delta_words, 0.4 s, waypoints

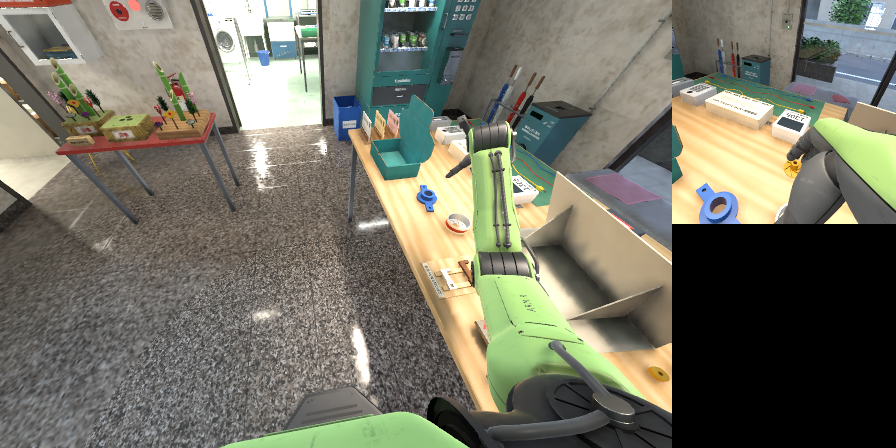R 397 407 584, -13 90 42, 95 0 30, 63, tips 15 -5 125, 15 101 125, 6 44 74, -10 40 66. Base. Head -8 48. Camera 653, 0 74 67, 100 0 0

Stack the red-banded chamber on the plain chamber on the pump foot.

R right 55 down 144 near 12 cw 4 open 9t501493498i501505499m500500500r500500500 B500500500 E499501
